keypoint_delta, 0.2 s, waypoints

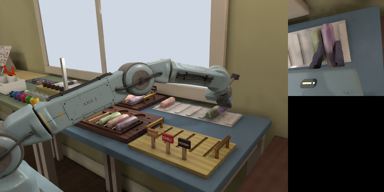R 342 343 946, 44 73 52, 77 -2 -63, 31. Base. Camera 415, -1 29 96, 100 5 0

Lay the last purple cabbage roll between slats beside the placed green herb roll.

R474487500503500497496500502 B500500500
